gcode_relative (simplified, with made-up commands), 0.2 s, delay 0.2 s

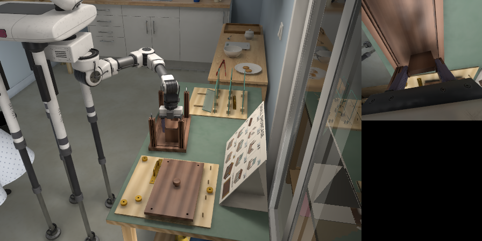R 656 -37 94, 4 -17 -98, 99 10 2, 67. Base. Camera 963 -1249 965, -18 82 -55, 98 20 -1

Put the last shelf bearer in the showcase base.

G91 G1 X0.1 Y0.0 Z-1.2 A0.0 B0.3 C0.0 S57.2
